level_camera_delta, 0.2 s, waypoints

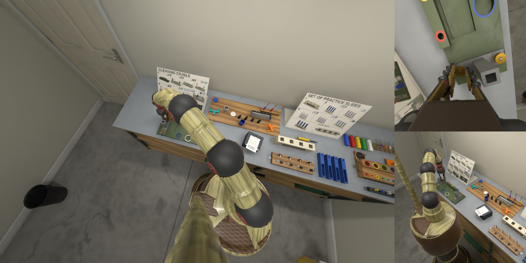R -242 965 515, 0 100 0, -53 0 -85, 25. Base. Camera 1015, 0 92 39, 100 -1 0

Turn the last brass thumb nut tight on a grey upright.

R500500499499515499515 B500500500
